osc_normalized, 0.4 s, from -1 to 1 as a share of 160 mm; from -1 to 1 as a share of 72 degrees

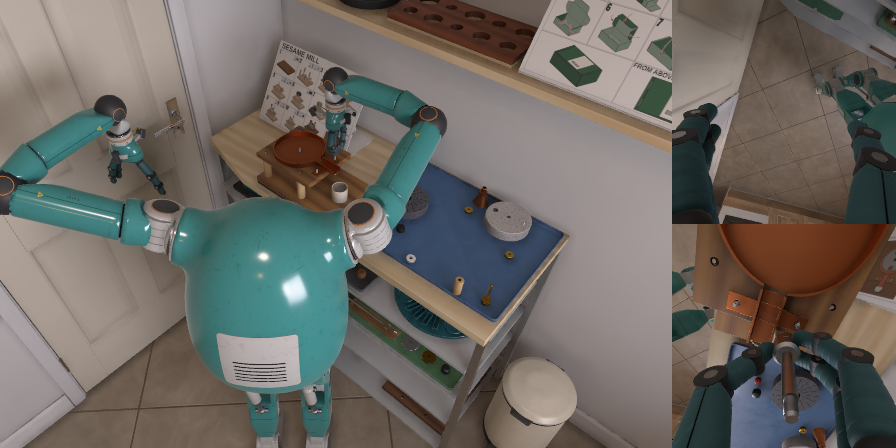R 479 -153 188, 0 0 -100, 95 -30 0, 16, tips 0 -17 145, 12 17 147, -12 16 147. L 251 378 240, 0 0 -100, -35 -94 0, 126, tips 0 75 145, 12 -74 147, -12 -74 147. Base. Camera -797 -186 1198, 69 2 -73, 2 -100 0

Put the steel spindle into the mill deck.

[0.289, 0.551, -0.032, 0.001, 0.001, 0.478, 0.98, 0.000, 0.000, 0.000, 0.000, 0.000, 0.000, 0.000, 0.000, 0.000, 0.000, 0.000, 0.000, 0.000, 0.000, 0.000, -1.00, 0.000, 0.000, 0.000, 0.000, 0.000, 0.000, 0.000, 0.000, 0.000, 0.000, 0.000, 0.000]
